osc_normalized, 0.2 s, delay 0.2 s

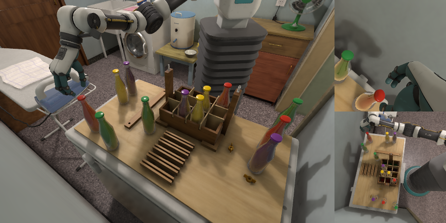R 491 -705 1084, 0 0 -100, 90 -44 0, 39, tips 15 20 124, 24 74 125, 7 74 125, -10 40 66, -21 39 59. Base. Camera 974 -381 1425, -71 0 -70, 2 100 -3

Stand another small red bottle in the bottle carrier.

[0.012, 0.003, -0.020, 0.000, 0.000, 0.000, 0.18, 0.000, 0.000, 0.000, 0.000, 0.000, 0.000, 0.000, 0.000, 0.000, 0.000, 0.000, 0.000, 0.000, 0.000, 0.000, 0.000, 0.000, 0.000]
